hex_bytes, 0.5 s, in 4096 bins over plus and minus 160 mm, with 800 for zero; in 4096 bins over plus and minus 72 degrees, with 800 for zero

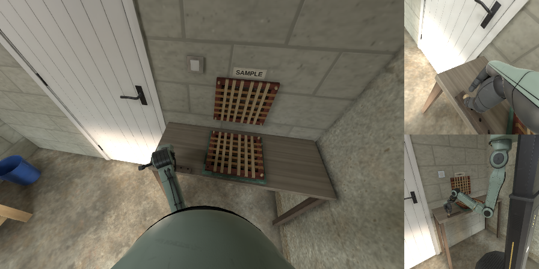R -198 734 436, 0 100 2, -21 -2 98, 7, tips 19 37 149, 21 75 150, 8 52 89, -14 49 80. Base. Head 1 49. Camera 796, 0 76 66, 100 0 0

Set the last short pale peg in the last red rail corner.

8027FC8758027FE7F2EF8800800800800800800800800800800800800800800800800800
